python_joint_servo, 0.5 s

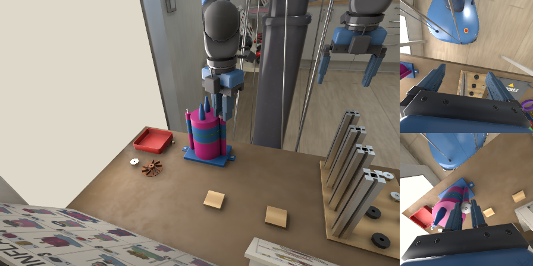R joints -19 -8 109 0 -101 44, 369 -114 163, 0 0 -100, 42 91 0, 23. L joints -19 -35 137 0 -102 19, 213 171 215, 0 0 -100, 0 100 0, 94. Torso joints 824. Base. Camera 830 22 462, -73 -33 -60, -36 93 -8
right.servo_j([-0.340, -0.139, 1.899, -0.003, -1.756, 0.771])
right.gripper.move(0.023)
left.servo_j([-0.325, -0.614, 2.391, 0.000, -1.777, 0.325])
left.gripper.move(0.094)
torso.move(0.824)
base.move(0.000, 0.000, 0.000)

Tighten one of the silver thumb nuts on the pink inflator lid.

right.servo_j([-0.343, -0.137, 1.896, -0.004, -1.760, 1.771])
right.gripper.move(0.013)
left.servo_j([-0.323, -0.615, 2.391, 0.000, -1.776, 0.323])
